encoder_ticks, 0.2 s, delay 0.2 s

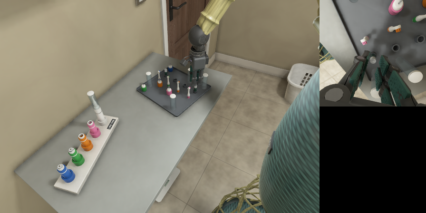R joints 148 40 -1 129 -72 -34 9, 534 -383 86, -1 1 -100, 58 -82 -1, 24. Torso joints 663. Base. Camera 291 367 724, 37 -59 -72, -88 -46 -7
3729,2500,2039,3515,1232,1661,2146,24,663,0,0,2048

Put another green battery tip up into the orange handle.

3694,2491,2040,3512,1186,1689,2190,24,664,0,0,2048
